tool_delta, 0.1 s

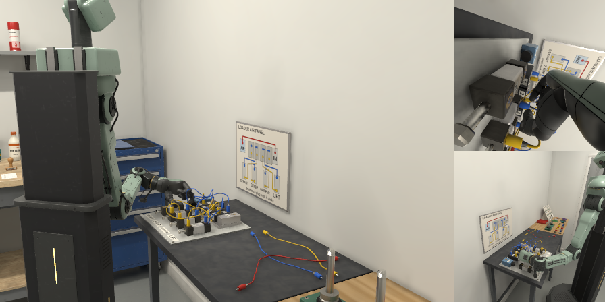R -176 590 1821, 59 43 -68, 78 -8 62, 12, tips 22 34 129, 23 79 131, 8 52 89, -13 49 80. Base. Camera 651, 0 19 98, 100 0 0

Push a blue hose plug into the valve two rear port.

R478502483500502500501t500500500i500500500m500500500r500500500 B500500500
